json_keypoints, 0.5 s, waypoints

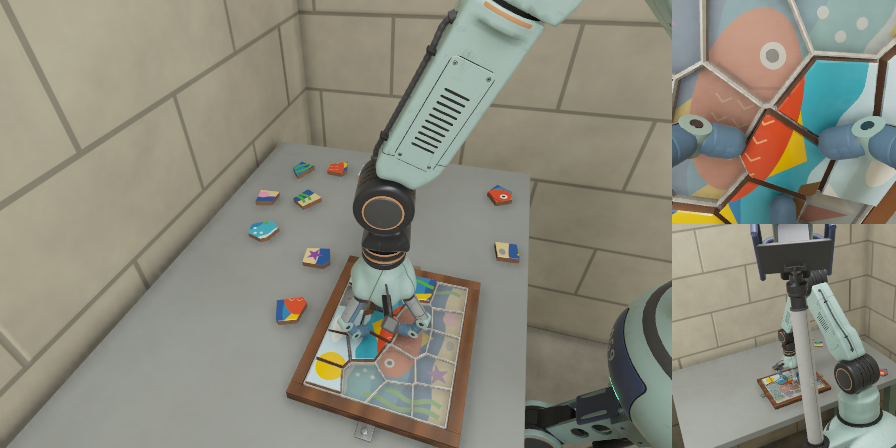R 413 60 25, 0 0 -100, 98 -18 0, 51, tips 0 -35 134, 29 15 133, -29 16 133. Base. Camera 315 467 580, 29 -71 -64, -94 -33 -5
{"arm": {"points": [412.2, 59.4, 144.6, 378.0, 66.1, 24.5, 447.5, 53.5, 24.8], "thumb": [0.0, -34.6, 134.4], "index": [28.6, 15.2, 133.5], "middle": [-29.0, 15.7, 133.3]}, "base": [0.0, 0.0, 0.000]}

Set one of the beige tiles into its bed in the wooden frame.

{"arm": {"points": [386.5, 25.4, 162.5, 353.0, 38.4, 42.3, 421.0, 12.8, 42.6], "thumb": [0.0, -34.2, 135.1], "index": [29.6, 16.5, 134.9], "middle": [-30.1, 17.0, 135.0]}, "base": [0.0, -0.1, 0.000]}
